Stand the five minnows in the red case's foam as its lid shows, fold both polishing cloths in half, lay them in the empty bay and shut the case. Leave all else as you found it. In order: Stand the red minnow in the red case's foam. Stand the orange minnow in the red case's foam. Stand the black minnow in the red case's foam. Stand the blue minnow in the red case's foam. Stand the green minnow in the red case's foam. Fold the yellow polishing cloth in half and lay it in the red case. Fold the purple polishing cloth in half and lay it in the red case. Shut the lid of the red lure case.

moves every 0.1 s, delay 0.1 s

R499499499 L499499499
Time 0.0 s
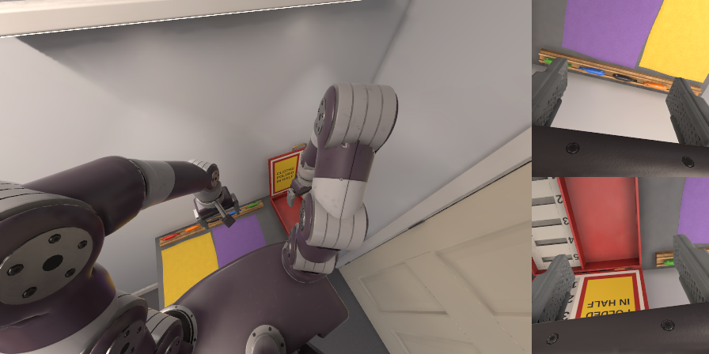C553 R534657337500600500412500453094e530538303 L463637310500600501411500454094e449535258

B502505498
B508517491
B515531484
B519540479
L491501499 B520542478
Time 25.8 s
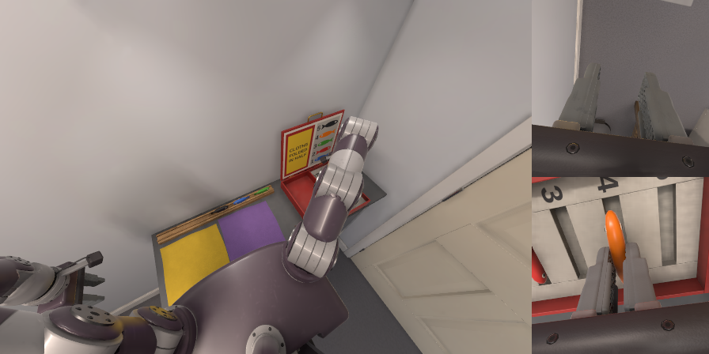C553 R584684388500600500454500589012e560579342 L382647259500600500546500411038e422536243

hold
R499508497
R498517496
R498519497
R499516498500500500500
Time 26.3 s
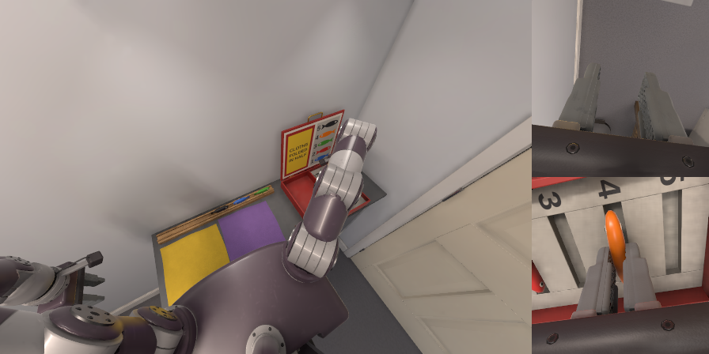C553 R583690387500600500454500589012e561583343 L382647259500600500546500411038e422536243

R500512499
R501509499
R501504500
R500501499500500500514
R500499499500500500511
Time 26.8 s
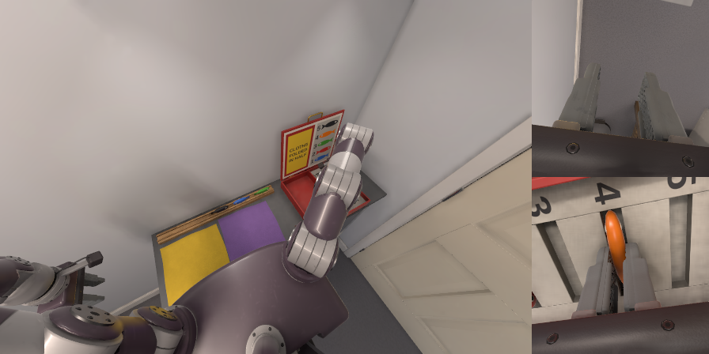C553 R584694388500600500454500589021e562586344 L382647259500600500546500411038e422536243

hold
hold
hold
hold
R499488499
R497477497500500500506
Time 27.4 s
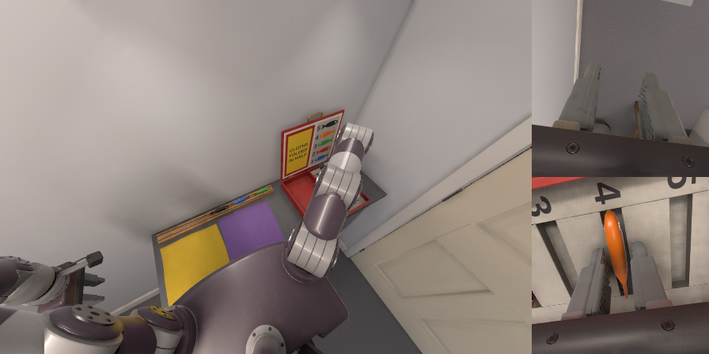C553 R584693387500600500454500589023e561585344 L382647259500600500546500411038e422536243

R483469490
R467470482500500500506
R453477478
R444486475500500500500
R439491475
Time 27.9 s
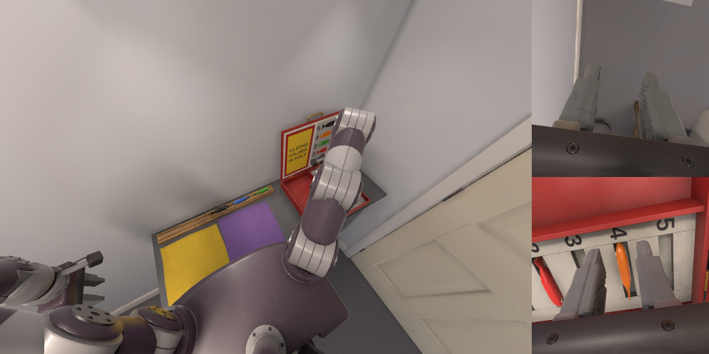C553 R566681379501600501454500589031e550568338 L382647259500600500546500411038e422536243

R439493476
R440495476
R440496476
R439495476
R438495476
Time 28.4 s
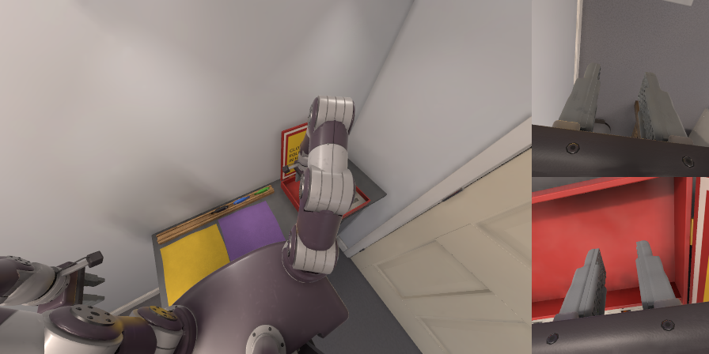C553 R535678367501600501454500589031e532558333 L382647259500600500546500411038e422536243

R439496476
R438497476
R439499477
R439501477
R439503476
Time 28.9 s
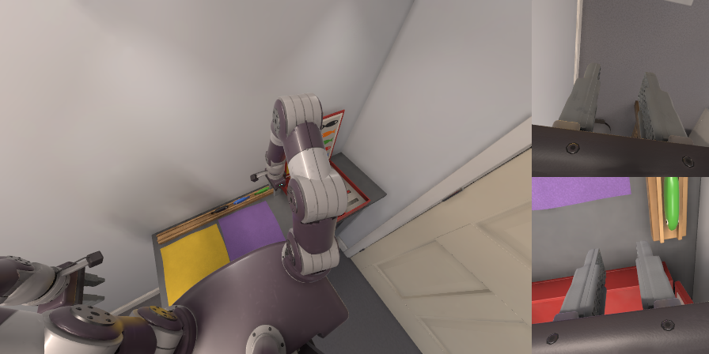C553 R503677356502600501454500589031e512556327 L382647259500600500546500411038e422536243

R439504477
R438505478501500502500
R438505480502500503500
R437505482503500504500
R436505484503500504500
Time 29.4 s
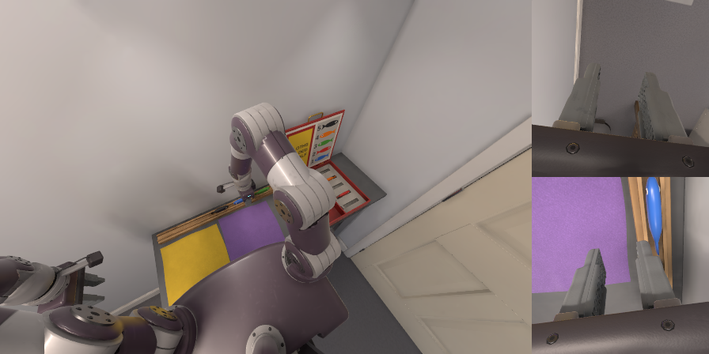C553 R475679346501600503454498589031e496558321 L382647259500600500546500411038e422536243

R438505486504500504500
R442505488505500504500
R455504491504500504500
R470502494503500503500
R484501496
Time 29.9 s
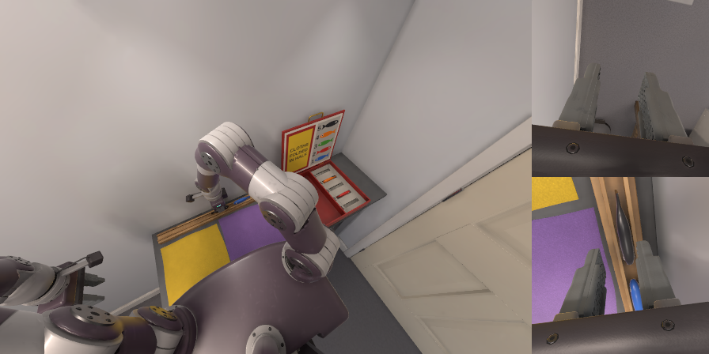C553 R446682340496599510454489588031e479565313 L382647259500600500546500411038e423536243

hold
R500499500
hold
R501500500500500501494
R504507502500499501500
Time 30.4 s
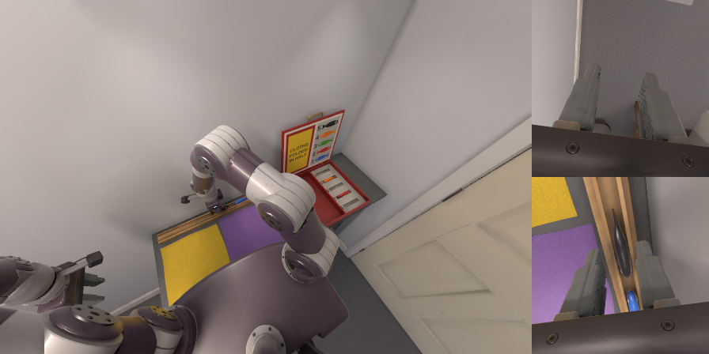C553 R444682340495599511454488588031e478565313 L382647259500600500546500411038e423536243

R507514504500499501500
R506518505500500501496
R504517504500500501500e493511510 Le500501500
R502515503
R502512501
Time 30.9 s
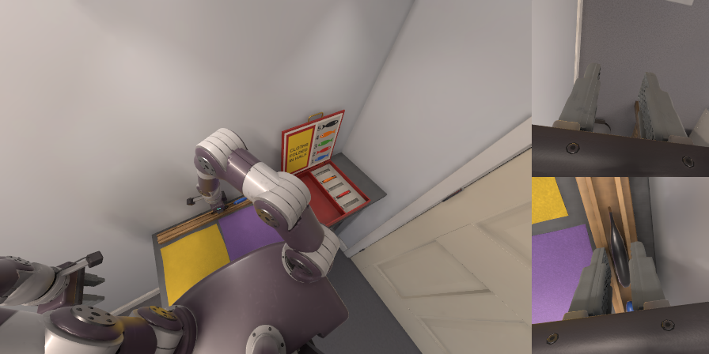C553 R446690342494599510454488588021e476570316 L382647259500600500546500411038e423536243

R501506500
R501501500
hold
R501499500500500500494
hold
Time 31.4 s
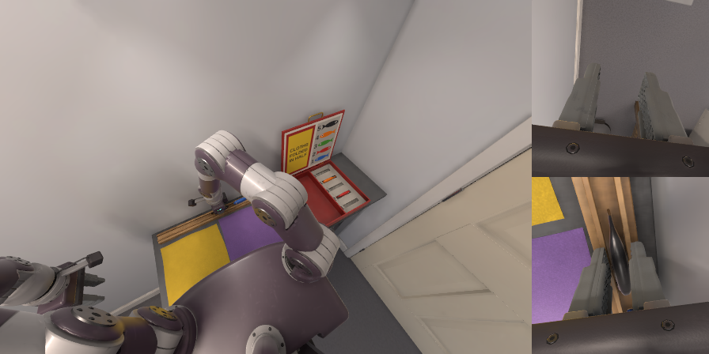C553 R446693342494599511454488588018e475572318 L382647259500600500546500411038e423536243

R501499499500500500494
hold
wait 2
R501499500500500500496
R502498500500500500504
R504488499
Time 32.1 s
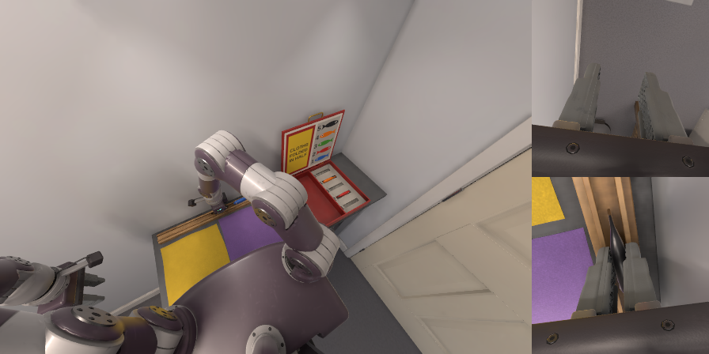C553 R446693342494599511454488588013e475572318 L382647259500600500546500411038e423536243

R509478498
R526474500498500499500
R546476503495500497500
R559481508494500497500
R564486511494500496500
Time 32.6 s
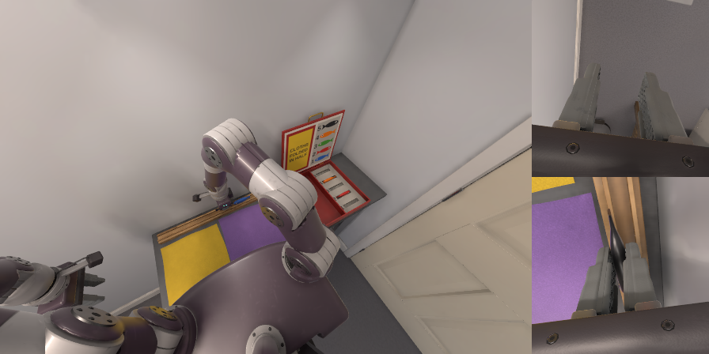C553 R459682343495600507453492588013e487560319 L382647259500600500546500411038e423536243

R565489515495500496500
R564490519497500497500
R564493523498500498500
R563495525
R562496527
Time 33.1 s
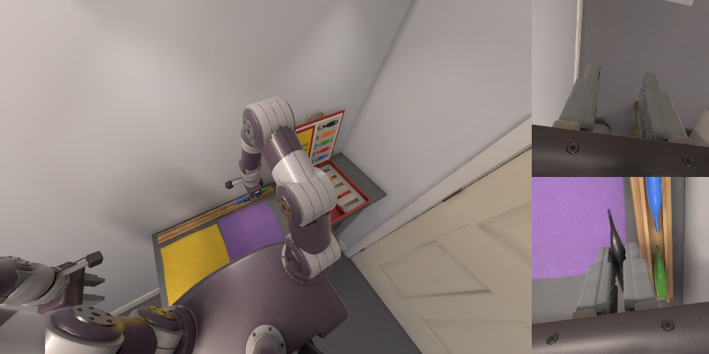C553 R488677351498600500453499588013e503556325 L382647259500600500546500411038e422536243

R562497528
R562499528502500499500
R562500528
R562502528502500499500
R562503528502500499500
